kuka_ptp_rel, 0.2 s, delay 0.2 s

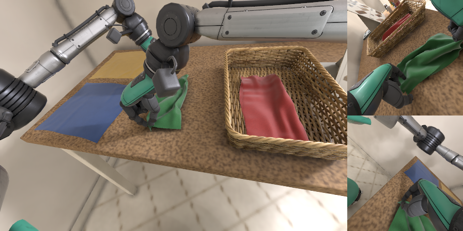R joints 123 4 -92 89 118 -56 -28, 414 207 836, 0 -1 -100, -30 96 0, 0, tips 14 41 123, 17 55 124, 7 45 63, -10 43 56, -22 42 51. L joints 104 53 -70 80 106 -87 -54, 610 256 820, -2 16 -99, -15 97 16, 28, tips 15 -18 124, 15 -78 125, 6 -44 74, -10 -40 66, -21 -39 60. Torso joints 82. Base. Head 22 28. Camera 242 34 1096, 59 33 -74, 35 -93 -14

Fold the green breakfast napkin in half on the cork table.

R: PTP_REL {A1 0.50, A2 -2.41, A3 -0.37, A4 -1.63, A5 -1.02, A6 1.01, A7 3.05}
L: PTP_REL {A1 -0.31, A2 1.06, A3 0.45, A4 -0.39, A5 0.22, A6 -0.62, A7 -1.33}
L: GRIP(27.0)
